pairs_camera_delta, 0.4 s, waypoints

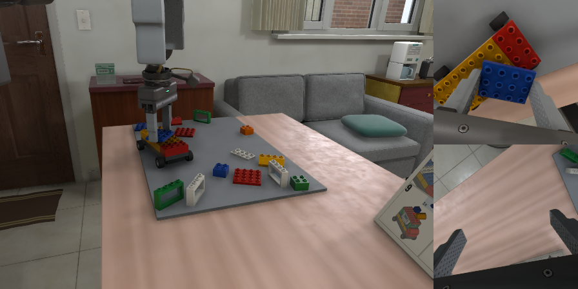R -48 -96 288, -3 92 38, 2 -38 92, 110. L -141 -30 769, -2 93 38, -31 35 -88, 63. Base. Camera 1184, 2 -92 -38

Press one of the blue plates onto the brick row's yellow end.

R: position x=+0 y=+0 z=+0 | L: position x=-25 y=-26 z=+61 rotation rx=-0.7 ry=+29.1 rz=+12.3 grip=-11 | base forward=+0 left=+0 turn_left=+0.0
